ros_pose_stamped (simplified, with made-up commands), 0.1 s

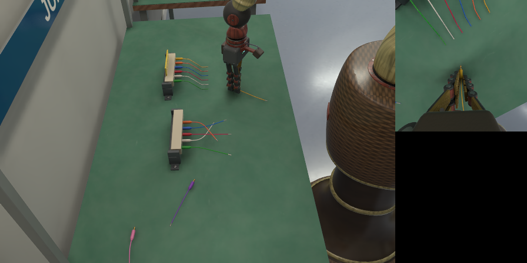R 518 -50 26, 1 0 -100, -31 -95 -1, 8. Base. Camera 336 948 879, 22 -65 -73, -97 -25 -7
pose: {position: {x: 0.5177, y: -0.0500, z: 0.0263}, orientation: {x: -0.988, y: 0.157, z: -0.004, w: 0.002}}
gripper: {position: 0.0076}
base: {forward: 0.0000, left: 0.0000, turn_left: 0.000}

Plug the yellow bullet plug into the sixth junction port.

pose: {position: {x: 0.5214, y: -0.0397, z: 0.0539}, orientation: {x: -0.988, y: 0.157, z: -0.003, w: 0.002}}
gripper: {position: 0.0000}
